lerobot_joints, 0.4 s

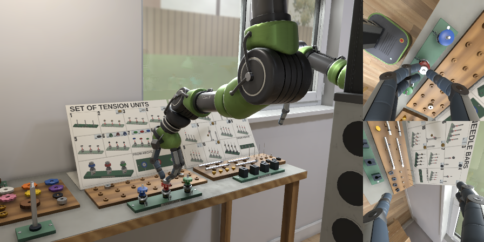R joints 5 -15 124 -5 -104 -5, 456 -266 256, 69 -8 -72, 72 4 69, 126, tips 0 -75 146, 12 74 147, -12 74 147. L joints -4 -19 100 -29 -51 -132, 384 239 83, 0 0 -100, 85 52 -1, 10, tips 0 14 145, 12 -14 146, -12 -13 146. Torso joints 814. Base. Camera -420 669 423, 84 -50 -19, -51 -86 2
{"right_j1.pos": 5.1, "right_j2.pos": -15.4, "right_j3.pos": 123.7, "right_j4.pos": -4.8, "right_j5.pos": -104.1, "right_j6.pos": -4.8, "right_grip.pos": 100, "right_thumb_x.pos": 0.0, "right_thumb_y.pos": -74.9, "right_thumb_z.pos": 145.6, "right_index_x.pos": 11.5, "right_index_y.pos": 73.7, "right_index_z.pos": 146.7, "right_middle_x.pos": -11.5, "right_middle_y.pos": 73.7, "right_middle_z.pos": 146.7, "left_j1.pos": -4.2, "left_j2.pos": -19.1, "left_j3.pos": 99.9, "left_j4.pos": -28.7, "left_j5.pos": -50.5, "left_j6.pos": -131.9, "left_grip.pos": 8, "left_thumb_x.pos": 0.0, "left_thumb_y.pos": 14.1, "left_thumb_z.pos": 145.2, "left_index_x.pos": 11.5, "left_index_y.pos": -13.7, "left_index_z.pos": 146.2, "left_middle_x.pos": -11.5, "left_middle_y.pos": -12.9, "left_middle_z.pos": 145.9, "t1.pos": 813.6, "forward.pos": 0.0, "left.pos": 0.0, "turn_left.pos": 0.0}

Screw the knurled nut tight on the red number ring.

{"right_j1.pos": 5.1, "right_j2.pos": -15.4, "right_j3.pos": 123.7, "right_j4.pos": -4.8, "right_j5.pos": -104.1, "right_j6.pos": -4.8, "right_grip.pos": 100, "right_thumb_x.pos": 0.0, "right_thumb_y.pos": -74.8, "right_thumb_z.pos": 145.6, "right_index_x.pos": 11.5, "right_index_y.pos": 73.6, "right_index_z.pos": 146.8, "right_middle_x.pos": -11.5, "right_middle_y.pos": 73.6, "right_middle_z.pos": 146.8, "left_j1.pos": -5.1, "left_j2.pos": -18.7, "left_j3.pos": 99.6, "left_j4.pos": -31.3, "left_j5.pos": -52.6, "left_j6.pos": -127.2, "left_grip.pos": 9, "left_thumb_x.pos": 0.0, "left_thumb_y.pos": 14.4, "left_thumb_z.pos": 145.7, "left_index_x.pos": 11.5, "left_index_y.pos": -13.9, "left_index_z.pos": 146.4, "left_middle_x.pos": -11.5, "left_middle_y.pos": -14.2, "left_middle_z.pos": 146.0, "t1.pos": 813.6, "forward.pos": 0.1, "left.pos": -0.2, "turn_left.pos": 0.0}
